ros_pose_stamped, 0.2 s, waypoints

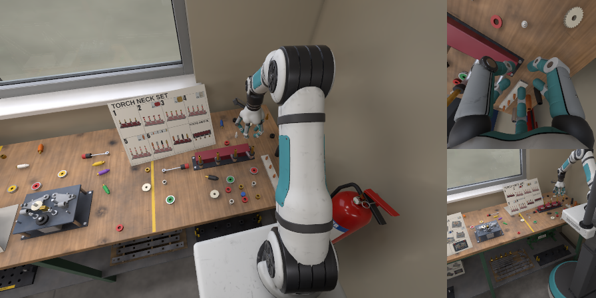R 630 -103 970, 0 0 -100, -37 -93 0, 46, tips 0 -31 147, 29 -10 147, 18 25 146, -18 25 146, -29 -9 147. Base. Camera 16 168 1702, 59 -14 -80, -23 -97 0
pose: {position: {x: 0.6298, y: -0.1031, z: 0.9695}, orientation: {x: 0.982, y: -0.188, z: 0.000, w: 0.001}}
gripper: {position: 0.0459}
thumb: {thumb_x: 0.0000, thumb_y: -0.0312, thumb_z: 0.1467}
index: {index_x: 0.0293, index_y: -0.0096, index_z: 0.1468}
middle: {middle_x: 0.0184, middle_y: 0.0250, middle_z: 0.1464}
ring: {ring_x: -0.0179, ring_y: 0.0249, ring_z: 0.1464}
little: {little_x: -0.0294, little_y: -0.0093, little_z: 0.1470}
base: {forward: 0.0000, left: 0.0000, turn_left: 0.000}

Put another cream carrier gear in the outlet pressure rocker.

pose: {position: {x: 0.6297, y: -0.1032, z: 0.9695}, orientation: {x: 0.982, y: -0.188, z: 0.001, w: 0.002}}
gripper: {position: 0.0464}
index: {index_x: 0.0296, index_y: -0.0097, index_z: 0.1470}
middle: {middle_x: 0.0186, middle_y: 0.0250, middle_z: 0.1464}
ring: {ring_x: -0.0184, ring_y: 0.0254, ring_z: 0.1472}
little: {little_x: -0.0296, little_y: -0.0093, little_z: 0.1470}
base: {forward: -0.0002, left: -0.0259, turn_left: 0.000}
